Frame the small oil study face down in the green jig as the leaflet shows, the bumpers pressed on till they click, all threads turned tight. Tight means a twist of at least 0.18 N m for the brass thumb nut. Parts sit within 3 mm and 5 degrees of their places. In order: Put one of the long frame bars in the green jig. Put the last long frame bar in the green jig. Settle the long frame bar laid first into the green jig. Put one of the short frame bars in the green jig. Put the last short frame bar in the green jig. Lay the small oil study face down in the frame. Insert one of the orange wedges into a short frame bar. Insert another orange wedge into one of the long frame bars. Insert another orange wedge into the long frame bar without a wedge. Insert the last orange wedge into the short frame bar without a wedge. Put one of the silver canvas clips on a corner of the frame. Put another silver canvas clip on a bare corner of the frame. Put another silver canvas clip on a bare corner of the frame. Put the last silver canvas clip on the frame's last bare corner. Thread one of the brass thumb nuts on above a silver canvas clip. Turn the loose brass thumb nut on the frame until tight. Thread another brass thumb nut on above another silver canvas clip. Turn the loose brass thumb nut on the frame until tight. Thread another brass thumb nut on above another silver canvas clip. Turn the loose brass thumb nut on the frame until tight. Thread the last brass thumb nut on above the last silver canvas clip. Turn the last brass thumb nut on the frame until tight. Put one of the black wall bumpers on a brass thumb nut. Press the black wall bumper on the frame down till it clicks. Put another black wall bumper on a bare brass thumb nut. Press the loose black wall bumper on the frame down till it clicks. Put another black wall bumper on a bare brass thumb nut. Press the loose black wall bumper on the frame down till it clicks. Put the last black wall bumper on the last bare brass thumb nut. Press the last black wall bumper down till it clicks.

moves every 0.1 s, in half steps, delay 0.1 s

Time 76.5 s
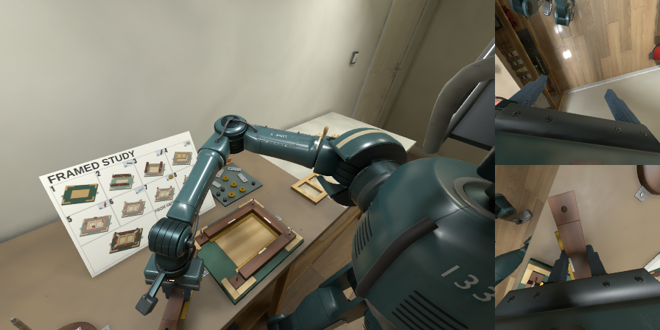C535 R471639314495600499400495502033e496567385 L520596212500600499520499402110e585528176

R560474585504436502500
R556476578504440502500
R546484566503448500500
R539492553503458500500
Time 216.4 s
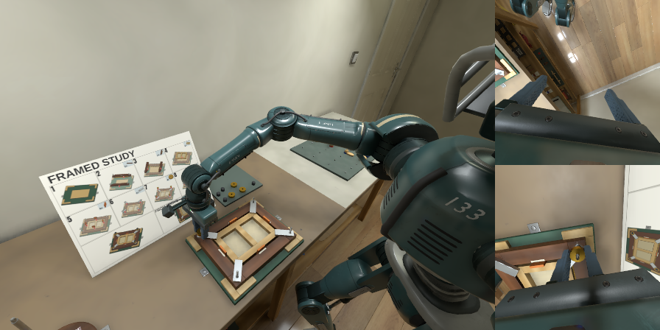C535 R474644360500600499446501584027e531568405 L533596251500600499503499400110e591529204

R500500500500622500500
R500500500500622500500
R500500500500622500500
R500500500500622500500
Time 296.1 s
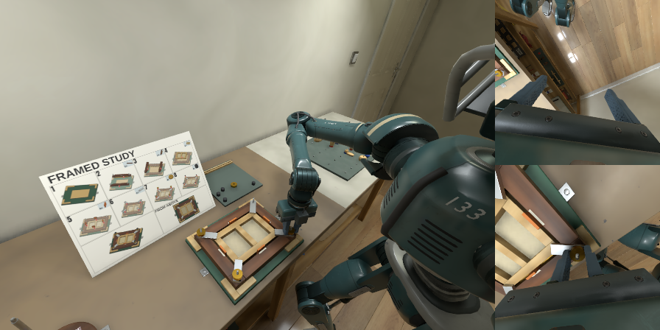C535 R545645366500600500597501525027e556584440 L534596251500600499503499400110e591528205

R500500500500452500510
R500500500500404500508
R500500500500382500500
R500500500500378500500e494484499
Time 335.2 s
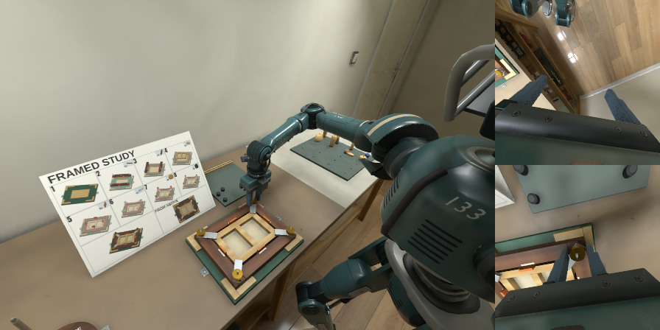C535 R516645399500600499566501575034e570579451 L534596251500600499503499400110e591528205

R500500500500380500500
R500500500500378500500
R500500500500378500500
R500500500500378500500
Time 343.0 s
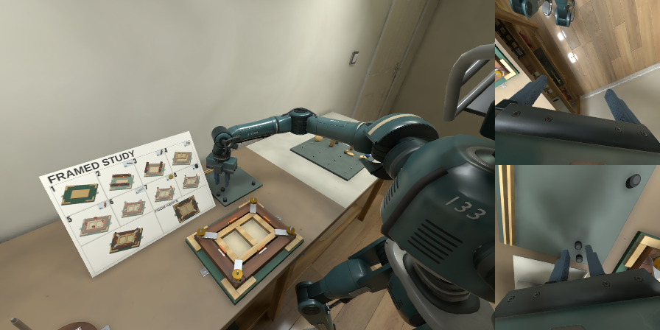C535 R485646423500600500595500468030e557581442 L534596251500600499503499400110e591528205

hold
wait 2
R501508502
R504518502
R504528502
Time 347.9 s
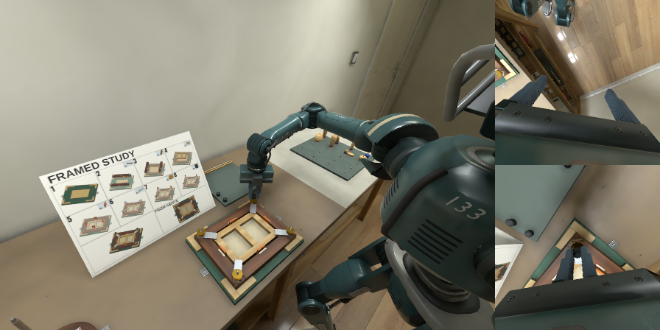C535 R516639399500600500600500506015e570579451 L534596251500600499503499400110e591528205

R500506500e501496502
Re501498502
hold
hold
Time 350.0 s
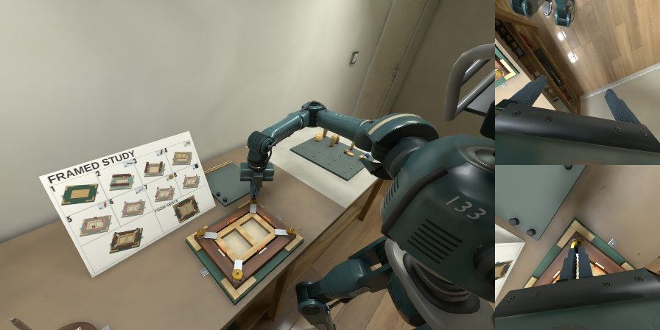C535 R516636399500600500600500506000e570577451 L534596251500600499503499400110e591528205

hold
R500502500
R500510500
R501518502
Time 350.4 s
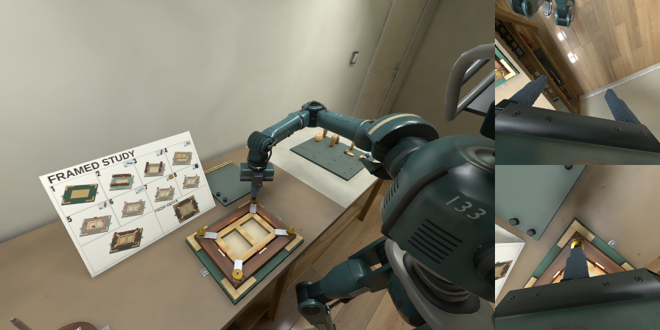C535 R516636399500600500600500506000e570577451 L534596251500600499503499400110e591528205

R501520502
R501524502
R501526502
R501528502
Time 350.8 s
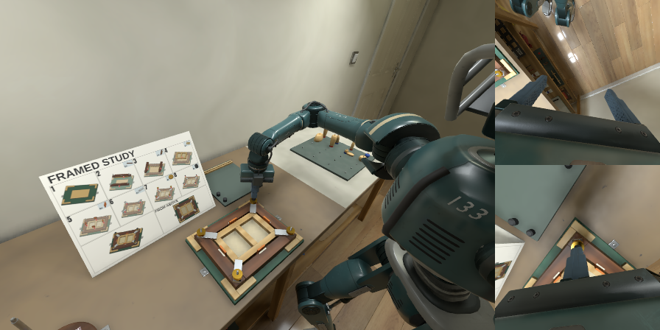C535 R516637399499600500600501506000e570578451 L534596251500600499503499400110e591528205

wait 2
R501518502
R500506503500500497510
R493490504499502498508
R482478507500506500519
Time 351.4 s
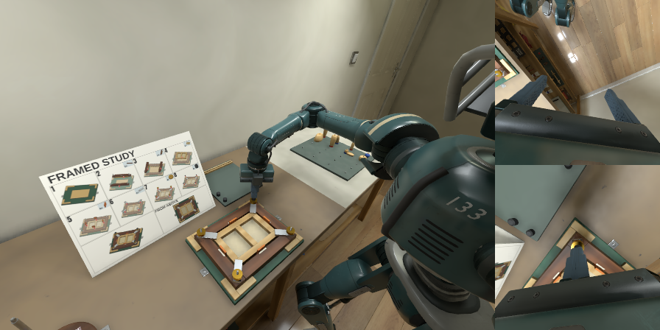C535 R515637399500600500600500506004e570578451 L534596251500600499503499400110e591528205

R462482513500516500500
R440498521500526500517
R424518527500532500500
R418528529500534500500e459508472
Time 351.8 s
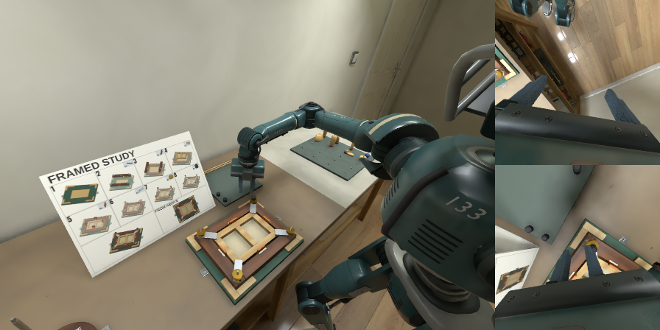C535 R506635402500600500600500492028e566578449 L534596251500600499503499400110e591528205

R428532526501530502500e461506472
R443530521501524502500
R459526516501516502500
R470524511501512502503
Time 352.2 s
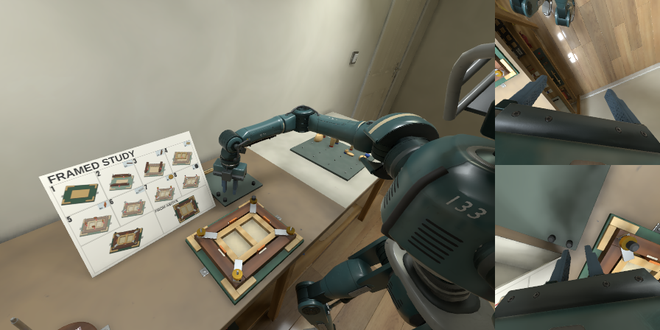C535 R491642407500600500596499471028e557580442 L534596251500600499503499400110e591528205

R484518506
R491514502500504500500
R497510500
R500508500
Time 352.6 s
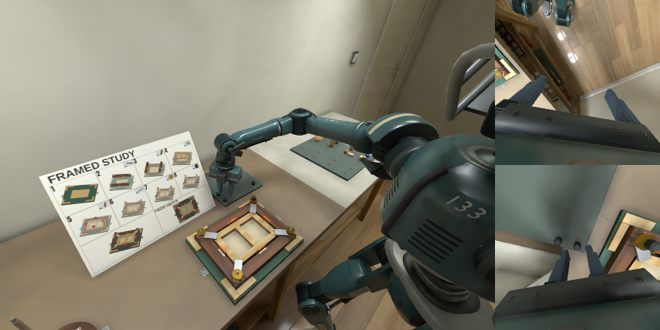C535 R489645408500600500595500468031e556582441 L534596251500600499503499400110e591528205

hold
hold
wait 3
R500508500
R499518498
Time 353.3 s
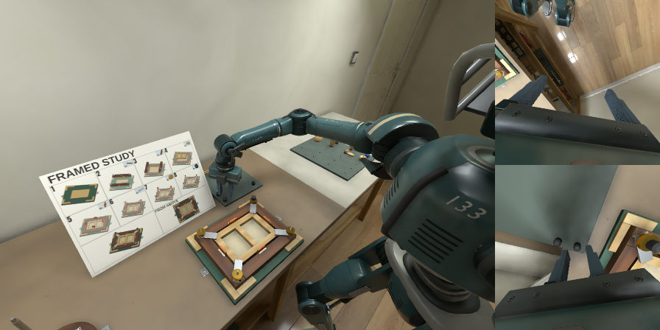C535 R489646408500600500595500468031e556582441 L534596251500600499503499400110e591528205

R499528498
R497530500
R498524501
R500518500
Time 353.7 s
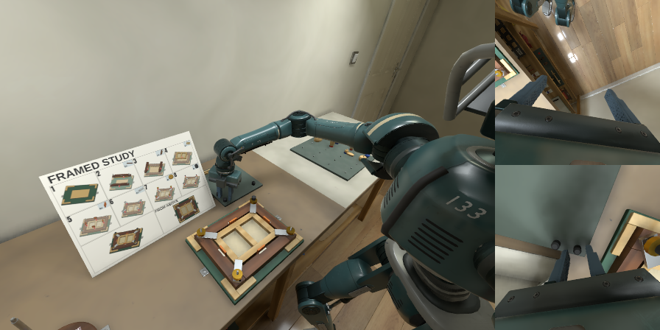C535 R488651408500600500595500468031e555584440 L534596251500600499503499400110e591528205

hold
hold
hold
R500500500498500501475
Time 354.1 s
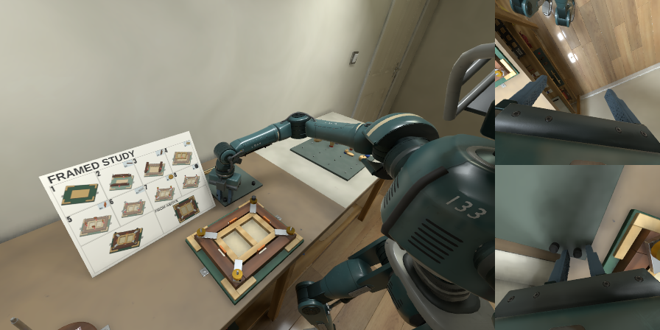C535 R489653408500600500595500468031e555585440 L534596251500600499503499400110e591528205

R500500500
R500500500500500500500
hold
hold
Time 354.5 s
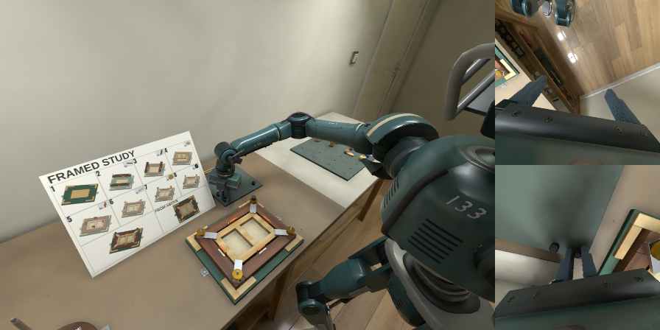C535 R489653408500600500595500468015e556585440 L534596251500600499503499400110e591528205

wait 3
R500486497500498500500
R502470490
R504450473500492500500
R507438452500486500500
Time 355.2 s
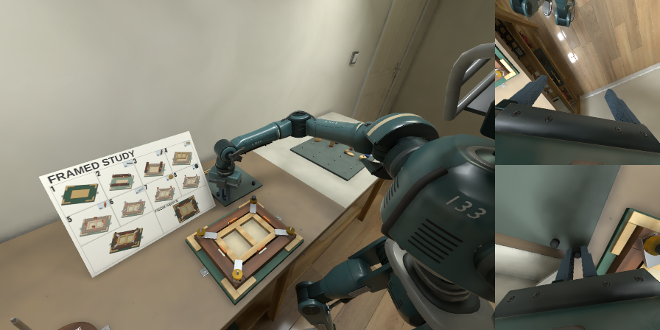C535 R489649407500600500595500469015e556584440 L534596251500600499503499400110e591528205

R510432427500480500500
R516434406500474500500
R518448392502468499500
R520466385499466498500
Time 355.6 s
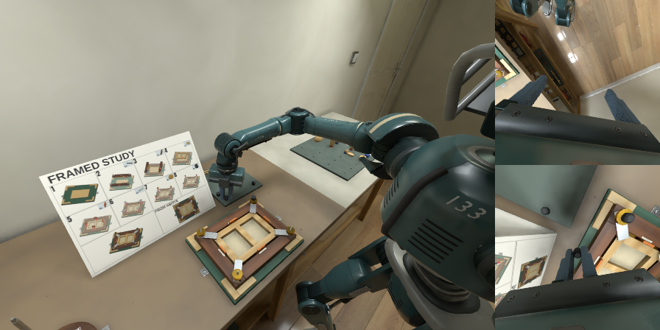C535 R492634387499600500599501488015e550579436 L534596251500600499503499400110e591528205

R522484378499466498500e454494447
R522494376500464500500
R521500371500462500500
R521500374500464500500
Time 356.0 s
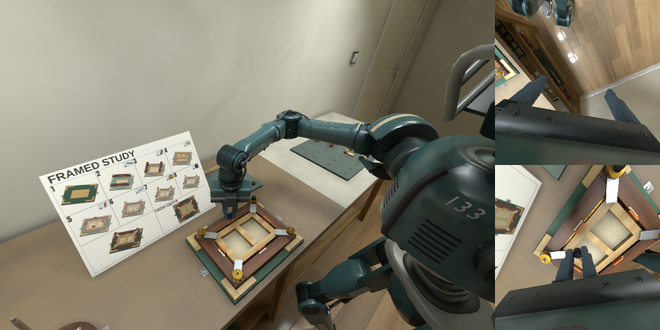C535 R497632362500600500599500514015e540579423 L534596251500600499503499400110e591528205

R520500380500466500500
R518500389500468500500
R515504408497472500500
R513506425497478500500
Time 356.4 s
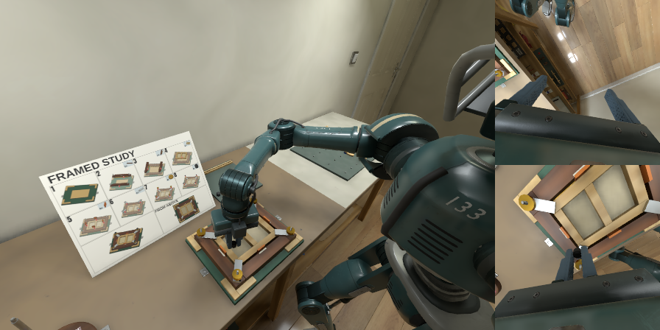C535 R500632340500600501594500535015e534580410 L534596251500600499503499400110e591528205

R510510446500484500500
R507512461500490500500
R504512476500494500500
R503510487498496501500
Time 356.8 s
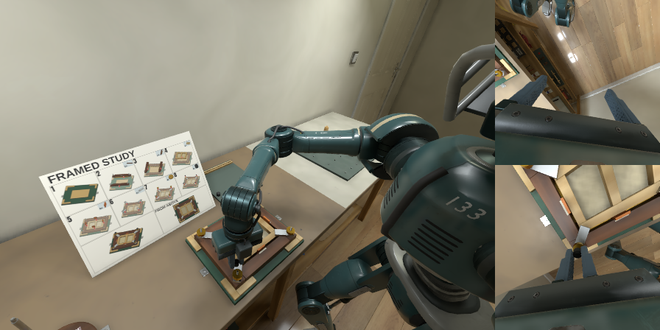C535 R502634330500600500590500544015e531581400 L534596251500600499503499400110e591528205

R501508494
R500508500500500500500
hold
hold
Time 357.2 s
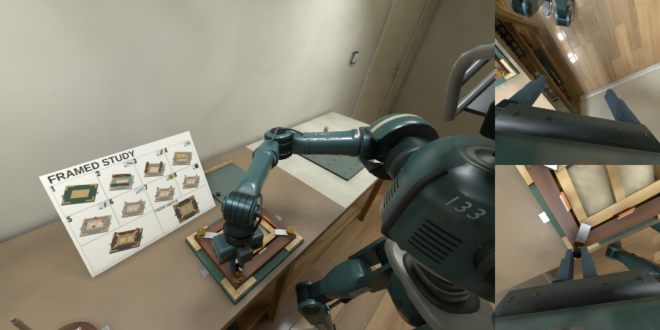C535 R502636329500600500589500545015e531582398 L534596251500600499503499400110e591528205

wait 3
R502500499
R506502495
R508504494
R505506496
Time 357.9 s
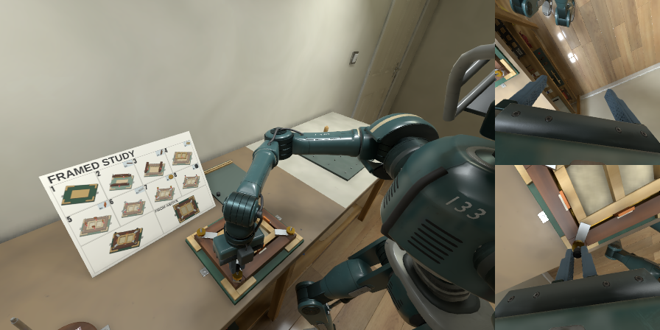C535 R503636328500600500589500545015e531582398 L534596251500600499503499400110e591528205

R502508499
R500510500
R500510500
R500510500
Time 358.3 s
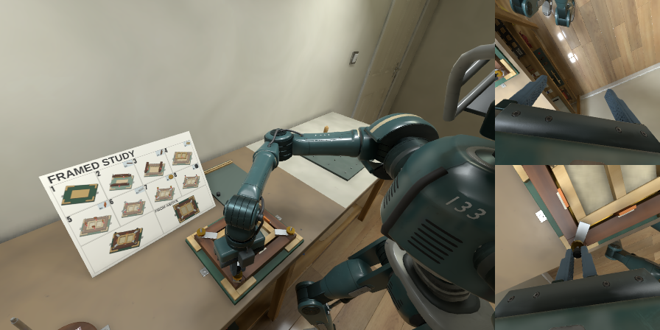C535 R503638328500600500589500545015e531583398 L534596251500600499503499400110e591528205

R500508500
R500510500
R499510498
hold
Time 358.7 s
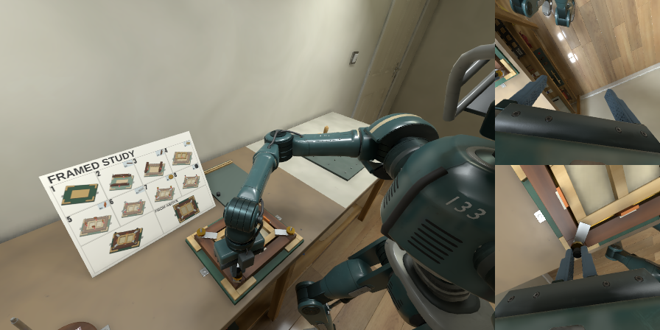C535 R503640328500600500589500545015e531584398 L533596251500600499503499400110e591528205

hold
hold
R502500499498500501510
R502500499498500501509
hold
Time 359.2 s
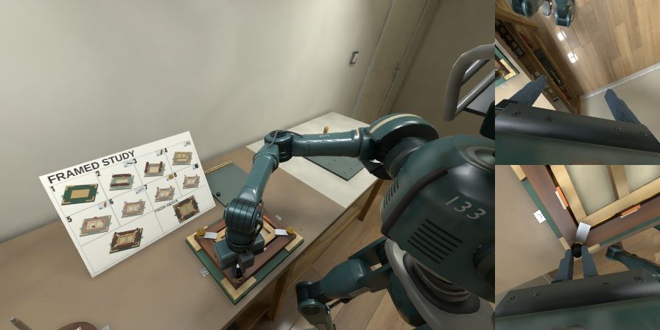C535 R503640328500600500589501545025e531584398 L534596251500600499503499400110e591528205

hold
R498496501
R498486501
R498480501
R500482500
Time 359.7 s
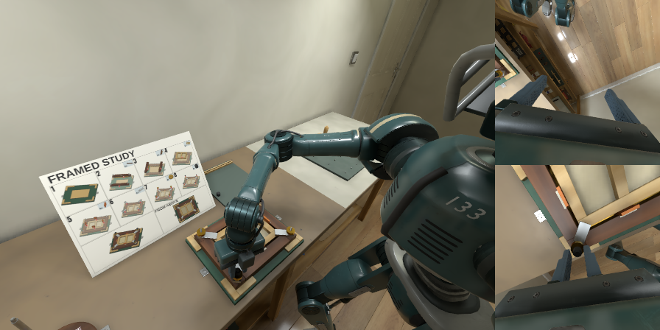C535 R503638328499600500589501545024e531583398 L534596251500600499503499400110e591528205

hold
hold
R502500499502500499476
hold
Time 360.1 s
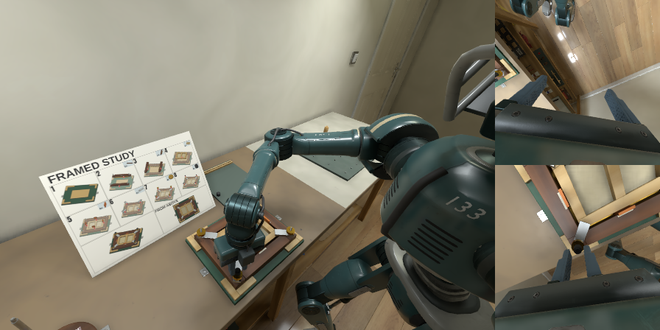C535 R503636328500600500589501545024e531582398 L534596251500600499503499400110e591528205

hold
R498500501
hold
hold
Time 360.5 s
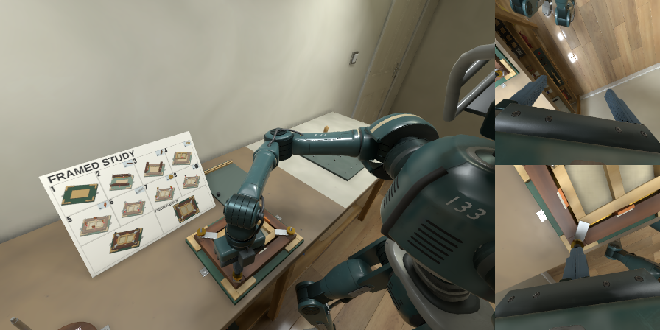C535 R503636328500600500589500545000e531582398 L534596251500600499503499400110e591528205

R500500500
R500508500
R500518500
R500522500
R501526502
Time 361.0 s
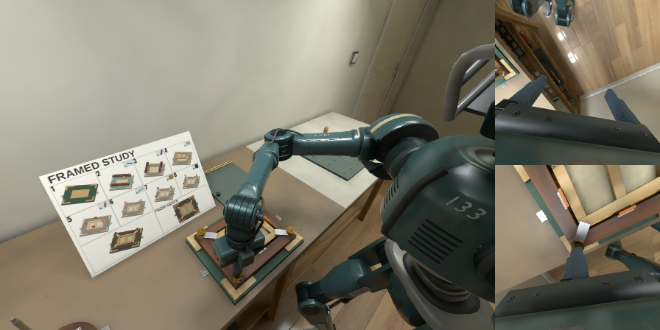C535 R503637328500600500589500545000e531583398 L534596251500600499503499400110e591528205

R501528502
R501530502499500498500
hold
hold
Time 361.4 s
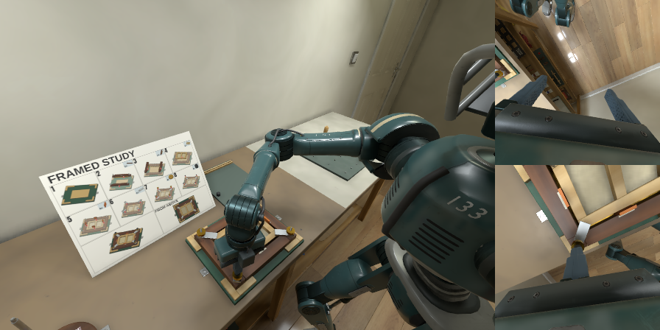C535 R503637328499600500589501545000e531583398 L534596251500600499503499400110e591528205

R500516500
R501500502502498499510
R499470508502488499506
R496438517500476500508
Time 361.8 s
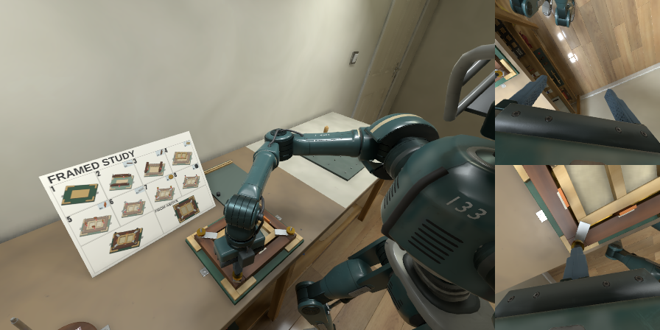C535 R503637328500600500588500547004e531582399 L533596251500600499503499400110e591528205

R491410533500454500500
R488398549499434498507
R484388560500420497500
R482384566502410499503
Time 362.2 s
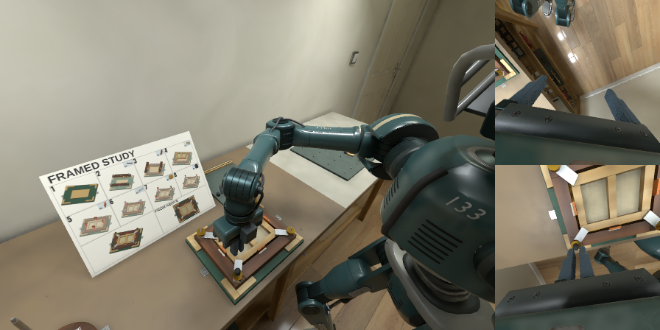C535 R501618336500600499565501576009e532571406 L533596251500600499503499400110e591528205

R482386566502408499500e516426539
R482386566500408500503e523414541
R482384569500406500500e531400537
R482388569502406499504e534404529
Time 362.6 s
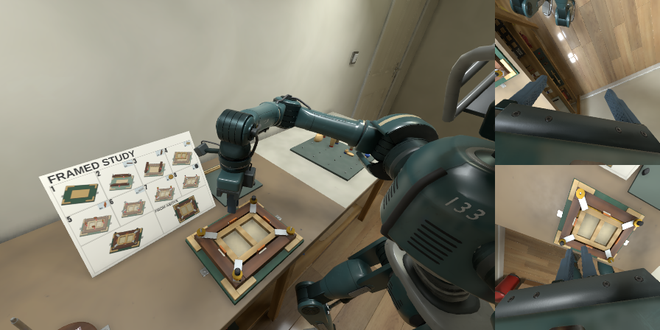C535 R498593350500600499505501600015e536554414 L533596251500600499503499400110e591528205

R482400569502406499500e538412524
R483418568500406497500e537432519
R482446569500406497500e533454522
R483472568500406500503e522486526
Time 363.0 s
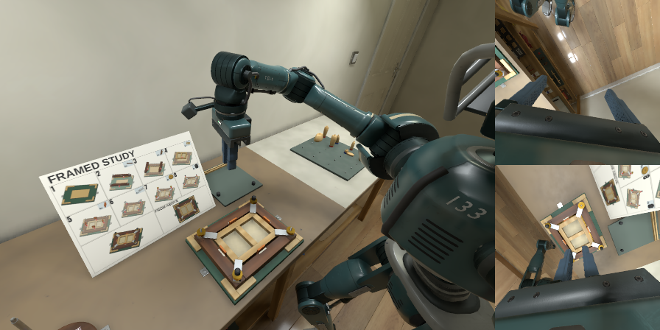C535 R494574364500600500441500581019e544539419 L534596251500600499503499400110e591528205

R483494568500406500500e514506530
R483512568502406499500e517506530
R483540568502408499500e518512534
R485564564500410500500
